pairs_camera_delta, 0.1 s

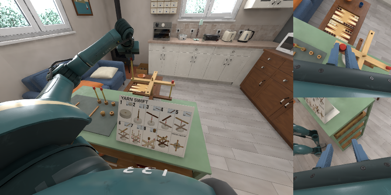R 599 160 240, -54 19 82, 69 -47 56, 48. L -97 -248 609, -2 14 99, 100 -1 2, 16. Base. Head 34 40. Camera 623, 0 -77 -64

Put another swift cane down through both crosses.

R: position x=+0 y=+0 z=+0 | L: position x=+0 y=-3 z=+3 grip=-16 | base forward=+0 left=+0 turn_left=+0.0 | head pan=-0.1 tilt=+0.0
